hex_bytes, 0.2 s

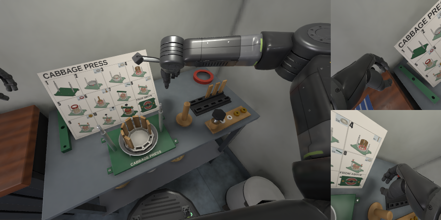R 9 386 454, 1 100 2, 1 -2 100, 17, tips 15 31 124, 24 63 125, 6 63 125, -10 40 66, -21 39 59. L -517 317 324, 0 100 0, 23 0 -97, 29, tips 15 -25 124, 23 -69 125, 6 -69 125, -10 -40 66, -21 -39 60. Base. Head -9 49. Camera 573, 1 78 62, 100 -1 0

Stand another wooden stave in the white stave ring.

58B93E80A8088116DED178008008008008008008008008008008008008008008008008057FC800800800B2D800800800800800800800800800800800800800800800800800800800800
